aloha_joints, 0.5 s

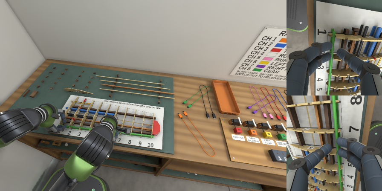R joints 25 -20 138 33 -70 146, 420 -284 75, 30 7 -95, -93 -21 -31, 9, tips 0 -13 146, 12 12 146, -12 12 146. L joints -58 -1 125 -47 -99 -127, 364 -40 76, 17 5 -98, 96 22 17, 9, tips 0 13 146, 12 -12 147, -12 -12 147. Torso joints 619. Base. Camera 225 -468 650, 59 17 -79, 33 -94 4
[-1.015, -0.017, 2.177, -0.827, -1.726, -2.225, 0.07, 0.000, 0.013, 0.146, 0.012, -0.012, 0.147, -0.012, -0.012, 0.147, 0.428, -0.344, 2.415, 0.582, -1.230, 2.540, 0.07, 0.000, -0.013, 0.146, 0.012, 0.012, 0.146, -0.012, 0.012, 0.146, 0.619, 0.000, 0.000, 0.000]

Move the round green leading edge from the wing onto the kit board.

[-1.016, -0.039, 2.141, -0.822, -1.688, -2.182, 0.07, 0.000, 0.013, 0.146, 0.012, -0.013, 0.147, -0.012, -0.013, 0.147, 0.431, -0.368, 2.375, 0.598, -1.178, 2.500, 0.06, 0.000, -0.013, 0.146, 0.012, 0.013, 0.146, -0.012, 0.013, 0.146, 0.619, 0.000, 0.000, 0.000]
